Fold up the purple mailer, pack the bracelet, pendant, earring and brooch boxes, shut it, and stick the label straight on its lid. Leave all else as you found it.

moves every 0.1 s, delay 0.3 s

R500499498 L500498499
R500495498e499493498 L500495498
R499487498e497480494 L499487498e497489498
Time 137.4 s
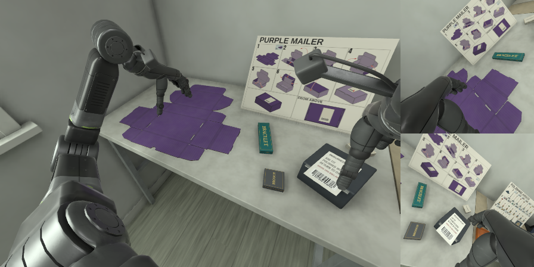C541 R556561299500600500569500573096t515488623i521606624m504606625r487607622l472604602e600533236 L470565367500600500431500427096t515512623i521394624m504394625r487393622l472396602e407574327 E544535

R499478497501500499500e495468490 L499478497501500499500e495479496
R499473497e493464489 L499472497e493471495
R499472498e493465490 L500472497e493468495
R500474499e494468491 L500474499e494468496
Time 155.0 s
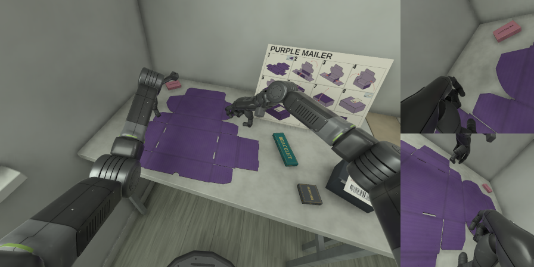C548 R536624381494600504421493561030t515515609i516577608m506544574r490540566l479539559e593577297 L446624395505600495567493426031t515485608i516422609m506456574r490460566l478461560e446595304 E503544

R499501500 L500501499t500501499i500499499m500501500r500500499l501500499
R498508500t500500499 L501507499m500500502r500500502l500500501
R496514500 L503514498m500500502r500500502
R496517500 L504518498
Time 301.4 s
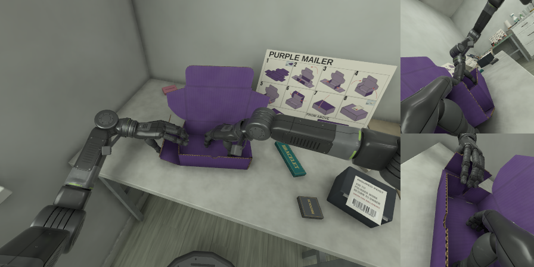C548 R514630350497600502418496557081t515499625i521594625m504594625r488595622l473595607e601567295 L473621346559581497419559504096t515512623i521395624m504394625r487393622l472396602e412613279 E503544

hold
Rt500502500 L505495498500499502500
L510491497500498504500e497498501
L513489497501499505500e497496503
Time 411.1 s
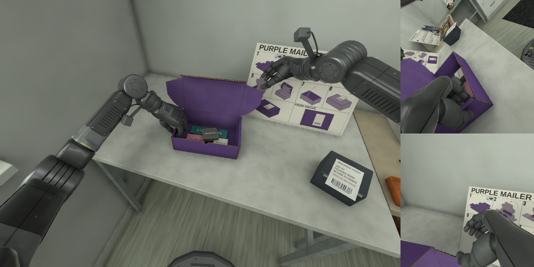C548 R553578384443578524530493595042t515518624i521575625m504575625r487576621l472578609e616557283 L475618360504599516402501519004t510464624i521445624m503445625r488446622l472446610e411592298 E503544

L500500500501496500500t504466484l499500500
L500499500501497500500
L500499499
hold
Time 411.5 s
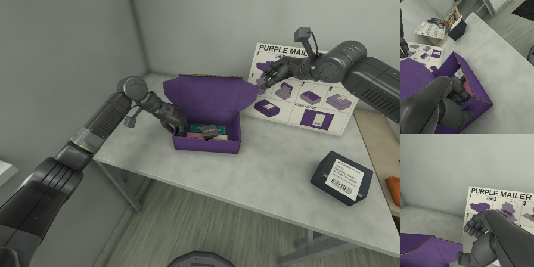C548 R553578384443578524530493595042t515518624i521575625m504575625r487576621l472578609e616557283 L475618361502599516401501512004t511464624i522445624m503445625r488446622l472446610e411593298 E503544

Lt505466484
hold
R499500499
R495506501501501500500 Lt506466484
R490513503
R486519504502501500500
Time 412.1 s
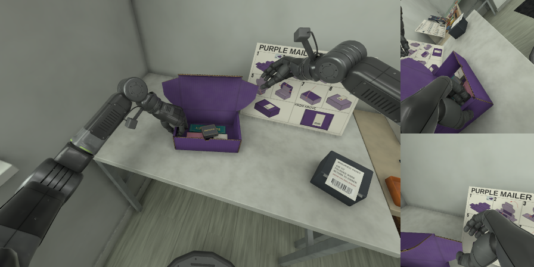C548 R553578384443578524530493595042t515518624i521575625m504575625r487576621l472578609e616557283 L475619361502599516401500510004t511464624i522445624m503445625r488446622l471446610e411593298 E503544

R485520505502501500500 L499498499500500499500
R486520504502502500500 Lt507466483l500501499
R488516504
R492509502e495502505
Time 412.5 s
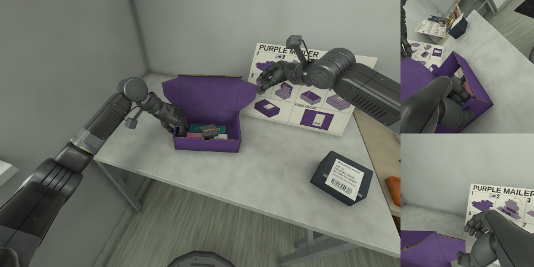C548 R549584386443578526531491595042t515518624i521575625m504575625r487576621l472578609e613561286 L475619361502599516401500510004t512464624i522445624m504445625r488446622l471446610e411593298 E503544

hold
hold
Lt508466484l500502500
hold
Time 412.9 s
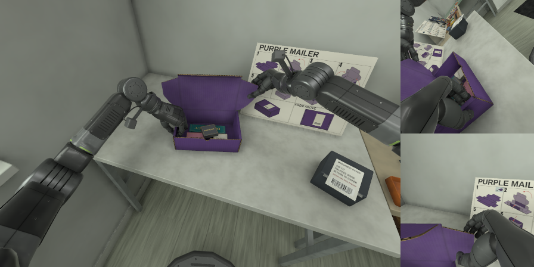C548 R545590387443577528532490594042t515518624i521575625m504575625r487576621l472578609e612562287 L475618361503599516401501511004t512464624i522445624m504445625r488446622l471446609e411593297 E503544

hold
Ll500499500
R499499499
Lr500506497l501499500
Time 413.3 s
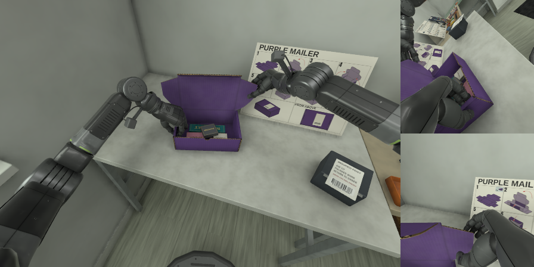C548 R545590387443577528532490594042t515518624i521575625m504575625r487576621l472578609e612562287 L475618361503599516401501511004t513464624i522444624m504446625r488447622l471447609e411593298 E503544

hold
R499498499
Lt508466483l501502500
hold
Rt500506500i500496500m500495500r500495500l500496500
Ll500499500
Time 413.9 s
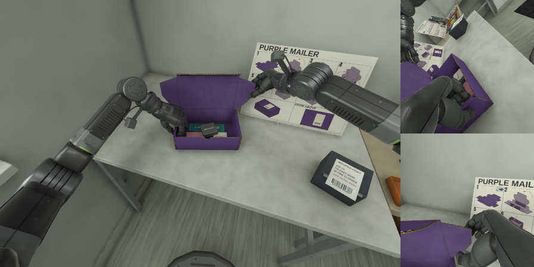C548 R545590388443577528532490594042t515518624i521575625m504575625r487576621l472578609e612562287 L475618361503599516401501511004t514464624i522444624m504446625r487447622l473447609e411593298 E503544

Rt500505500i500496500m500495500r500495500l500496500
Rt500504500i500496500m500495500r500495500l500496500
Rt500504500i500496500m500495500r500495500l500495500
Rt500504500i500496500m500495500r500495500l500495500 Lt508466484l500501500
Rt500504500i500496500m500501500r500495500l500495500
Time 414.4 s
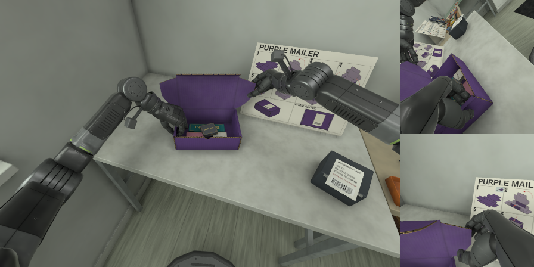C548 R545590388443577528532490594031t515524624i521571625m504570625r487570621l473574609e611562287 L475618361503599516401501511004t514463624i522444625m504446625r487447622l473447609e411593298 E503544

Rt500504500i500496501r500495500l500495500
Rt500504500i500496501r500495500l500495500
Rt499504500i500495500r500495500l500494500
Rt499504500i500495500r500495500l500494500
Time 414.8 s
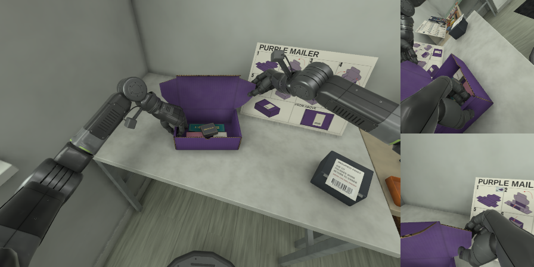C548 R545590388443577528532490594022t515529624i521566625m504567626r487564621l473567609e611562287 L475618361503599516401501511004t514464624i522444625m504446625r487447622l473447609e411593298 E503544

Rt500504500i500498499r500495500l500494500
Rt500505500r500495500l500494500
Rt500505500r500495500l500494500
Rt500505500r500496500
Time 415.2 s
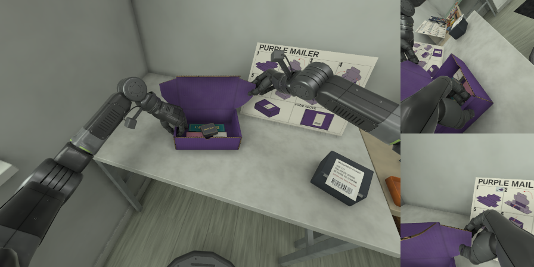C548 R545590388443577528532490594016t515534624i521561626m504569626r487557622l473560610e612562287 L475618361503599516401501511004t514464624i522444625m504446625r487447622l473447609e411593298 E503544

Rt500505500
Rt500502499i499499500m500498500r500508500l500506500
Rt501512495i499493498m500496499r500508500l500508500 Lt509466483r501507497
Rt503522489i499487495m500493497
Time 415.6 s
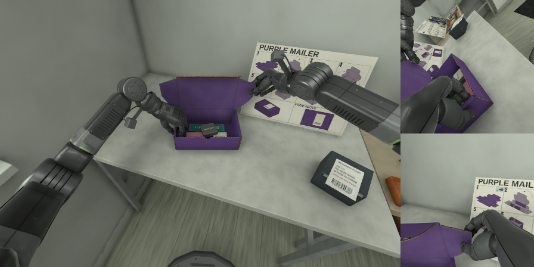C548 R545590388443577528532490594010t515540625i521561625m504569626r487551622l473553610e611562287 L475618361503599516401501511004t514464624i522444625m504446625r487447622l473447609e411593298 E503544

Rt504528484i499483493m500491496
Rt504524486
Rt504523487i500483493
R499499495501500500500m501494498
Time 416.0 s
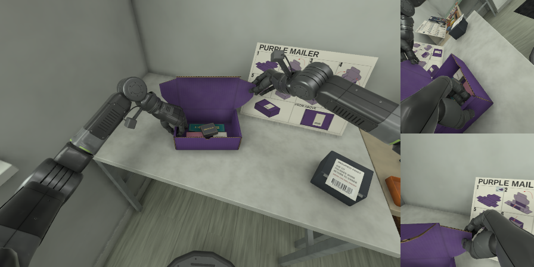C548 R545590388443577528532490594000t515548621i521559625m504564624r487559622l473561610e611562287 L475618361503599516401501511004t514464624i522444625m504446625r487447622l473447609e411593298 E503544

R498499489501500502500i499482493
R496500484501502503500
R494500482502505503500
R490500483502510503500
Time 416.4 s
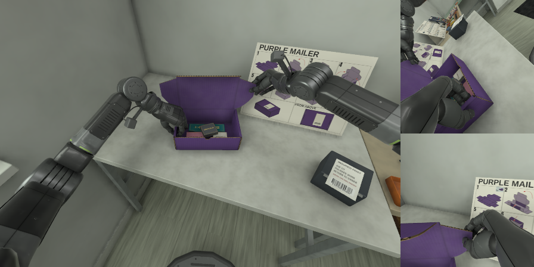C548 R544590387443577529532489594000t516549621i522559625m504564624r487559622l473561610e613563286 L475618361503599516401501511004t514464624i522444625m504446625r487447622l473447609e411593297 E503544

R488501485502515504500
R485501487502518503500
R484500489502519503500
R484500491501519502500
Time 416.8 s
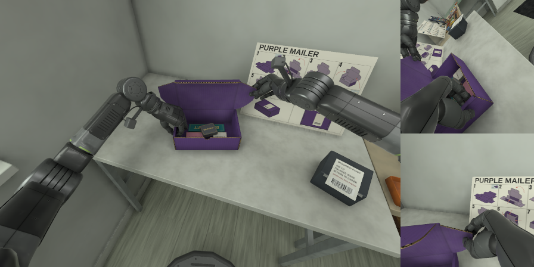C548 R543590381443574537543488590000t515549621i520560625m504564624r487559622l473561610e614567284 L475618361502599516401501511004t515464624i522444624m504446625r487448621l473447609e410593298 E503544

R485500493501519502500t505522488i500480492m500494498r500499500e478507518
R485500494500519501500
R486499495500519500500
R485500495500519500500
